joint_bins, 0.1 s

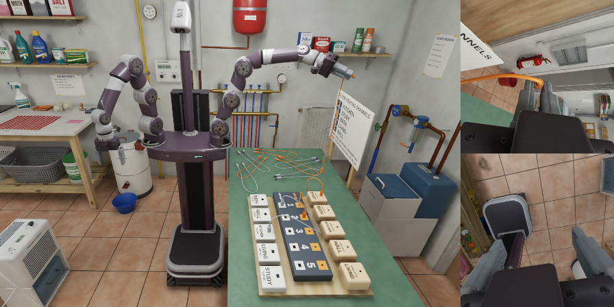R joints 31 2 7 132 0 39 -31, 284 -323 195, 0 0 -100, 0 -100 0, 94. L joints 85 21 -15 76 40 35 20, 193 748 594, 44 84 -33, 55 4 84, 12. Torso joints 772. Base. Camera 1330 242 823, -88 0 -48, -1 100 1

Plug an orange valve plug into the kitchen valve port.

128 128 128 128 128 128 128 255 128 128 128 128 128 128 128 0 128 128 128 128
